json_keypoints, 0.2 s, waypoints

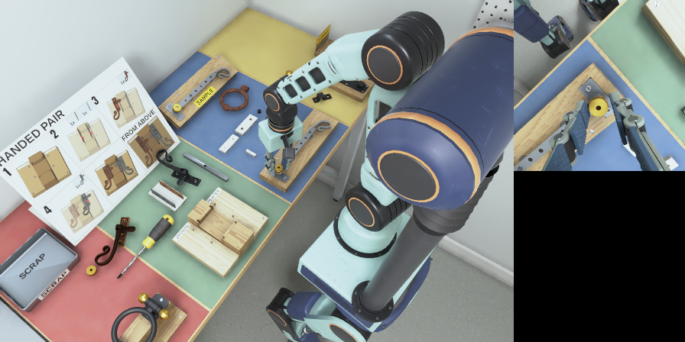R 321 -26 67, 0 0 -100, 35 94 0, 31. Base. Camera -82 506 1045, 37 -41 -83, -74 -67 -1
{"arm": {"points": [321.8, -26.2, 187.0, 312.6, -50.5, 67.1, 330.4, -2.2, 67.0]}, "base": [0.0, 0.0, 0.000]}

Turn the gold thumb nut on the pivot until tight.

{"arm": {"points": [321.6, -26.4, 186.9, 313.8, -51.2, 67.0, 328.8, -2.0, 66.9]}}
